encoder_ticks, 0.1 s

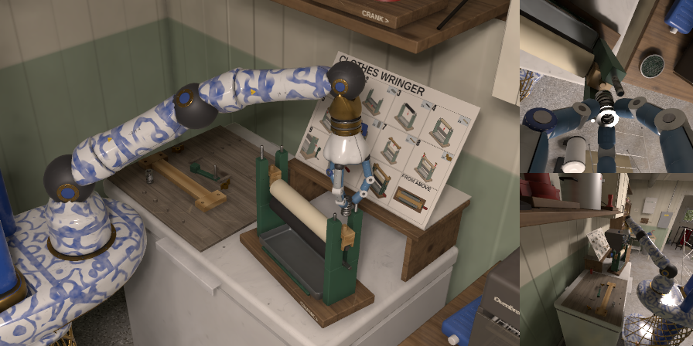R joints 33 56 -61 35 43 98 34, 431 -485 310, -4 -13 -99, -16 -98 14, 18, tips 0 -16 147, 15 9 147, -15 9 146. Torso joints 574. Base. Camera -438 -1190 1121, 55 62 -56, 74 -67 -1
2428,2682,1351,2441,2533,3161,2438,18,0,-16,147,15,9,147,-15,9,146,574,0,0,2048

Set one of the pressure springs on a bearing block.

2421,2680,1350,2456,2531,3152,2433,3,0,-11,145,10,6,145,-11,6,144,574,0,0,2048
